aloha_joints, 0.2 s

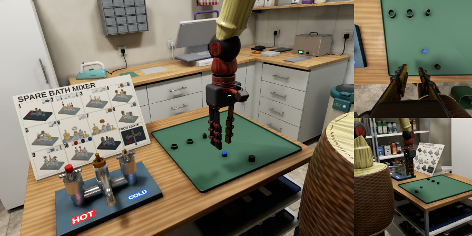R joints -14 7 46 107 2 20 17, 436 108 117, 0 1 -100, -8 -100 -1, 34. Torso joints 371. Base. Camera -20 533 486, 78 -46 -42, -54 -84 -7
[-0.251, 0.118, 0.794, 1.867, 0.036, 0.354, 0.301, 0.26, 0.371, 0.000, 0.000, 0.000]

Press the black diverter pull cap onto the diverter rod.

[-0.138, 0.106, 0.825, 1.906, 0.010, 0.299, 0.214, 0.26, 0.371, 0.000, 0.000, 0.000]
